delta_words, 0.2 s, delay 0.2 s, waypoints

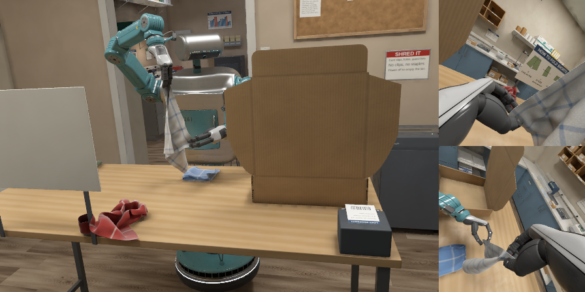R -208 129 1378, -10 97 23, 39 25 -89, 0, tips 15 40 123, 21 55 124, 4 56 124. L -125 347 1345, -96 26 9, 9 -1 100, 17, tips 16 -31 124, 21 -62 125, 4 -63 125. Base. Camera 536, -2 27 96, 100 7 0

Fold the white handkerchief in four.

R right 0 ccw 1 close 1t502505498i500495498m500499500 L right 0 close 9t500493499i500505499m500504499 B499500500
